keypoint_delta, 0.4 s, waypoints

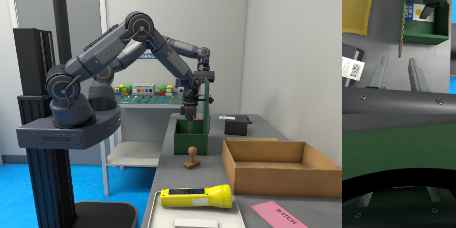R 86 328 989, 0 100 0, -6 0 -100, 76. L 168 189 1182, -4 87 -50, -100 -1 7, 30. Camera 395, 0 24 97, 100 0 0

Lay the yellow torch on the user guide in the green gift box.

R491443448499500499499500499 L500500500500500500500500500
